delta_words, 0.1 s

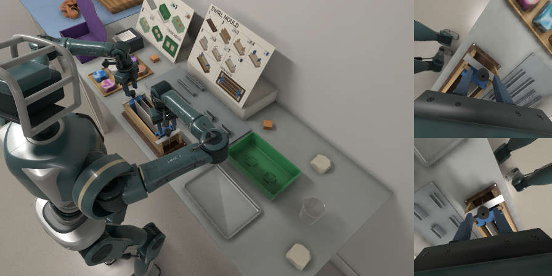R -153 951 760, 0 100 0, -93 0 -38, 45. L -330 950 980, 0 100 0, 42 0 91, 45. Base. Camera 1087, 0 80 60, 100 -1 0

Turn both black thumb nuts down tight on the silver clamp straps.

R left 1 down 10 tipaway 0 L right 1 down 11 tipaway 0 B500500500
